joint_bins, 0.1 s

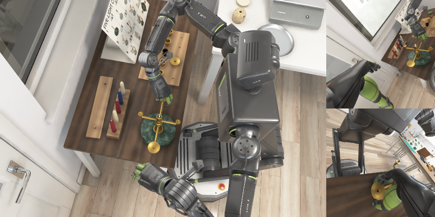R joints 92 48 -106 115 121 -61 -73, 323 -112 139, 0 -1 -100, -59 81 0, 47, tips 15 15 125, 24 77 125, 7 77 125, -10 43 56, -22 42 51. L joints 73 79 -29 115 108 -94 0, 361 324 400, 0 0 -100, -76 64 0, 96, tips 15 12 123, 21 -106 124, 4 -106 125, -13 -107 122, -28 -104 102. Torso joints 405. Base. Camera 382 533 1448, -4 -41 -91, -100 -1 5

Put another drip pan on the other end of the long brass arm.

130 130 130 129 130 125 129 145 128 126 128 128 130 128 128 131 128 128 128 128 128 128 128 128 128 128 128 128 128 128 255 128 128 128 128 128 128 128 128 128 128 128 128 128 128 128 128 128 128 128
